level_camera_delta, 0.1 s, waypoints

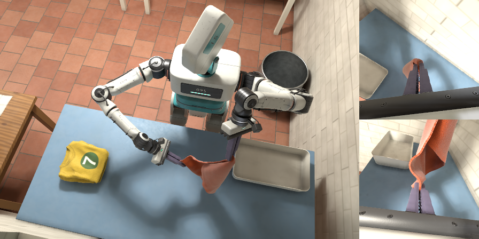R 31 1333 343, 79 53 -30, -28 -11 -95, 3. L 203 997 287, -10 84 -53, -82 -37 -43, 4. Base. Camera 1536, 1 91 41, 100 -1 0

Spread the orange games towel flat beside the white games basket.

R472494501500501501497 L501506497502490506502 B500500500
